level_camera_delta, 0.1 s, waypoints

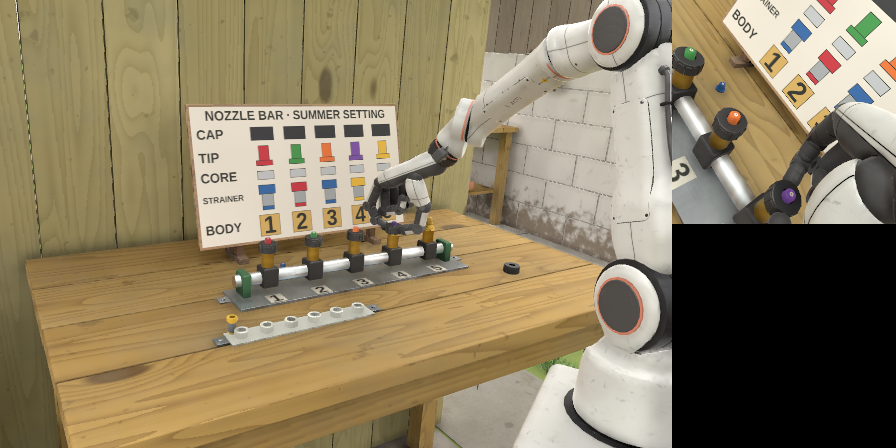R 147 378 1219, -2 100 1, -85 -2 53, 14, tips 23 41 154, 25 91 156, 9 61 93, -14 58 84, -31 58 75. Base. Camera 467, 1 29 96, 100 -5 0

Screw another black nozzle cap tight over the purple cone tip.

R501500498501541499486t501507498i501494498m500503496r499503496l500502496 B500500500
